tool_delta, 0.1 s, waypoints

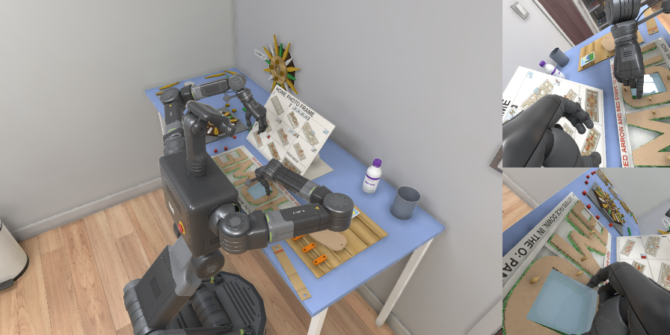R 56 1026 1050, 15 98 11, -41 -4 91, 48, tips 15 4 124, 15 88 125, 6 45 62, -10 43 56, -22 42 51. L 19 860 1248, 0 100 0, -82 0 57, 34, tips 15 -22 124, 24 -71 125, 6 -71 125, -9 -40 66, -21 -39 59. Base. Camera 1068, 0 66 75, 100 0 0

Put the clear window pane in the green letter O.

R500500500499500500485t500505500i500495500m500500500r500499500l500500500 L500501500500500501499t500500500i500501500m500500500r500500500l500500500 B500500500
